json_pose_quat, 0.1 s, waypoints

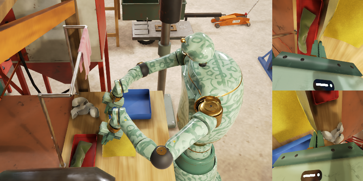R 562 6 128, 42 0 -91, 91 0 42, 2. L 560 220 129, 42 0 -91, -91 0 -42, 2. Base. Camera 403 1072 1235, 0 -75 -66, -100 1 0
{"right": {"position": [0.562, 0.006, 0.128], "rotation": [0.154, 0.691, 0.690, 0.151], "gripper": 0.002}, "left": {"position": [0.560, 0.220, 0.129], "rotation": [0.150, -0.691, 0.690, -0.152], "gripper": 0.002}, "base": [0.000, 0.000, 0.000]}

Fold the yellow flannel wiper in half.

{"right": {"position": [0.548, 0.006, 0.116], "rotation": [0.169, 0.688, 0.687, 0.165], "gripper": 0.000}, "left": {"position": [0.545, 0.220, 0.117], "rotation": [0.138, -0.694, 0.693, -0.141], "gripper": 0.000}, "base": [0.000, 0.001, 0.000]}
